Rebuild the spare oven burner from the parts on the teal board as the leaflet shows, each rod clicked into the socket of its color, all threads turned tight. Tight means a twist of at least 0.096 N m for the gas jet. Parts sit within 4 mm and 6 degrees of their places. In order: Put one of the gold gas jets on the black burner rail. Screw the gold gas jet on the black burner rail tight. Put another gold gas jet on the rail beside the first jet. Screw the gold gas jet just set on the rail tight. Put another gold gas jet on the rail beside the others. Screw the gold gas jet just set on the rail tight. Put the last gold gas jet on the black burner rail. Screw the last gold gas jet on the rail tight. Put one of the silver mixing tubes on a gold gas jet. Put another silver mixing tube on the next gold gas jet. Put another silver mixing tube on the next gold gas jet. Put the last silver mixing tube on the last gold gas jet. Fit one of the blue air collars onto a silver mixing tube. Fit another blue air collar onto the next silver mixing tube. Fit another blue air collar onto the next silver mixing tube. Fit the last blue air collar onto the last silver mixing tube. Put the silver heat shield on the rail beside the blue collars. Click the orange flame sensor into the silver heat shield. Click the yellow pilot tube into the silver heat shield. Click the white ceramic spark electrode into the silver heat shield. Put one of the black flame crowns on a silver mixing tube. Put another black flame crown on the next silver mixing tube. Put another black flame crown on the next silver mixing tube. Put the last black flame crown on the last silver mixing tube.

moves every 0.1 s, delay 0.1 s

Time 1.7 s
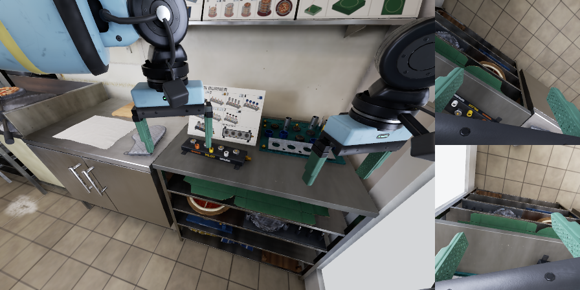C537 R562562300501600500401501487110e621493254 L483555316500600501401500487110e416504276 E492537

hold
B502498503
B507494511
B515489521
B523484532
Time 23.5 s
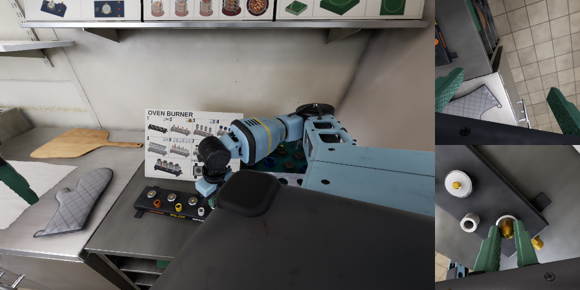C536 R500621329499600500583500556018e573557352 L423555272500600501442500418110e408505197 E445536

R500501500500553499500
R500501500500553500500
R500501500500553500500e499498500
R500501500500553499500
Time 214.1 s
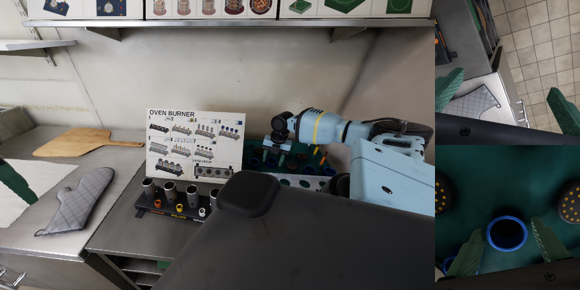C536 R567630388499600501590501457062e610558325 L424554272500600501442500418110e408504197 E445536

hold
hold
R500500500500500500460
R501500500500500500460
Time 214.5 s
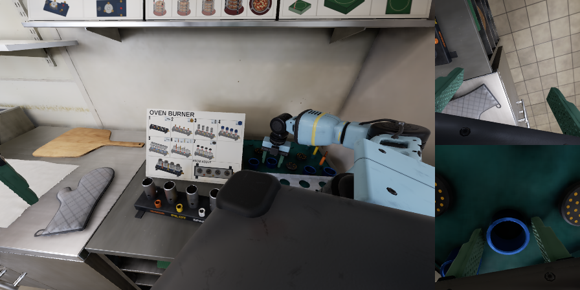C536 R566631388499600501590501457062e610558326 L424554272500600500442500418110e408505197 E445536

R500500500500500500460
R500500500500500500460
R500500500500500500490
R500500500500500500490
R500500500500500500490
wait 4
R500489499
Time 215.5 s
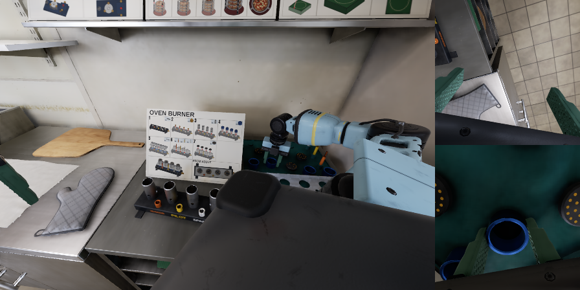C536 R567631388499600501590501457048e610558326 L424554272500600500442500418110e408505197 E445536

R498476497
R494466490499499500500
R488460482499498500500e507500491
R480461471500497500500e507503490
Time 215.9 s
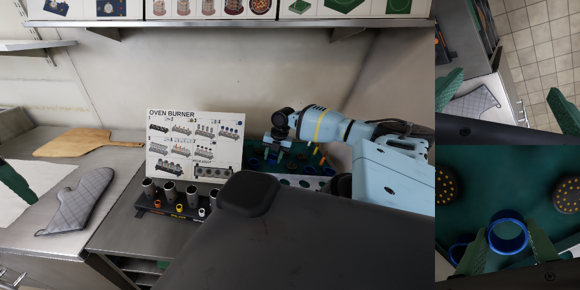C536 R565620384499600500591501458048e612557322 L424554272500600500442500418110e408504197 E445536

R471465463500497500500e505501493
R464472458499496500500
R458477457499495500500e494498508
R454484457499494500500e490498514
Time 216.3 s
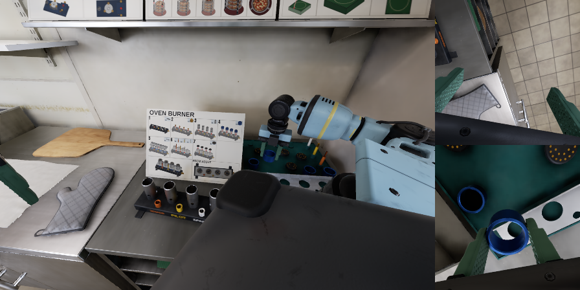C536 R552605368500600501593501463048e613557322 L424554272500600500442500418110e408505197 E445536

R452487459499494500500e484496521
R450490460499495500500e478494527
R448491461499495500500e470492533
R448492461499495501500
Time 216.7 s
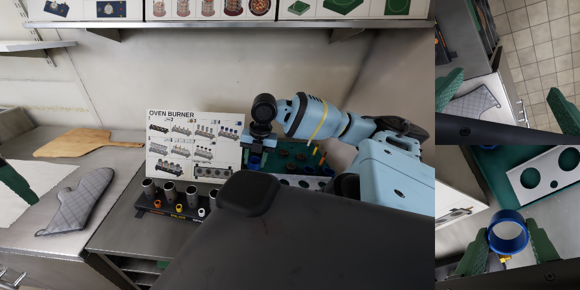C536 R531600351500600501596500471048e603555333 L424555272500600500442500418110e408505197 E445536

R449493462499495501500
R453497464499496500500
R459500468499497500500
R467506474499497501500
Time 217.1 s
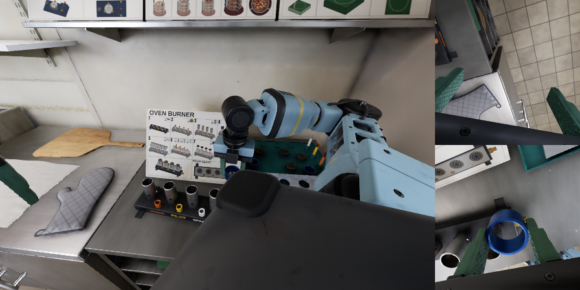C536 R510597335500600501597500477048e584549347 L424555272500600500442500418110e408505197 E445536

R476510480
R486513487500499500500
R494513494
R498508498
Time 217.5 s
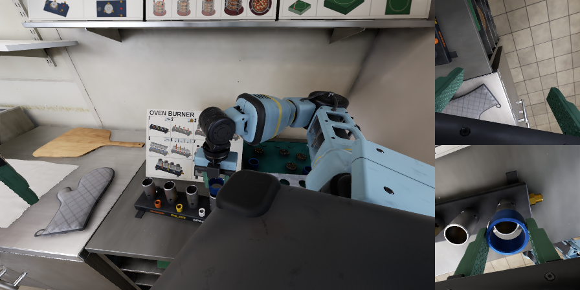C536 R501602328500600501598500480048e575548351 L424555272500600500442500418110e408505197 E445536

hold
hold
hold
R500501500
R501502501
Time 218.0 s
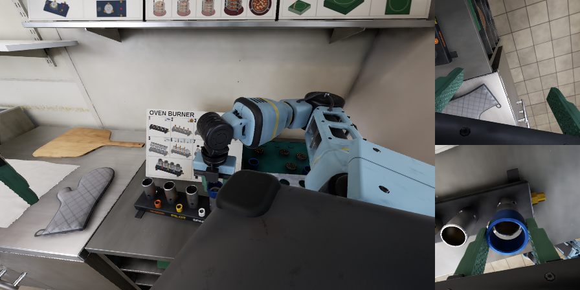C536 R501603328500600501598500480048e574549351 L424555272500600500442500418110e408505197 E445536

R501504500
R500505500
R500505500
R500505500
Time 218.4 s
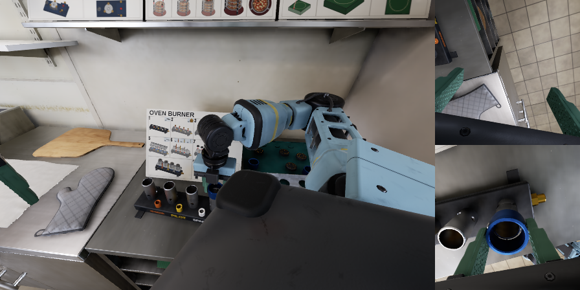C536 R501605328500600501598501480048e575549351 L424555272500600500442500418110e408505197 E445536

R500504500
hold
hold
R500512500
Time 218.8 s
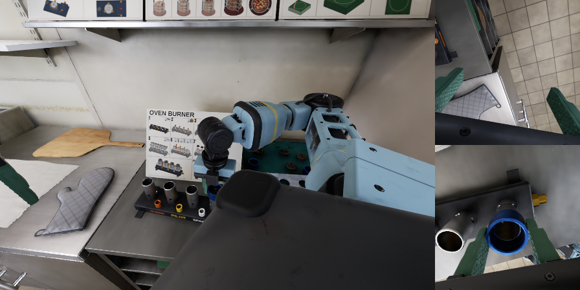C536 R501606328500600501598500480048e575549351 L424555272500600500442500418110e408505197 E445536

R501524500
R501531500
R501532501e496504501
R500527501
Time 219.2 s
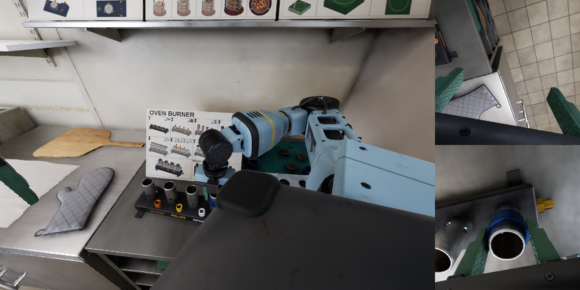C536 R501619328500600500598500480048e574552352 L424555272500600500442500418110e408505197 E445536

R500518501
R501511500
R500505500
R501502500
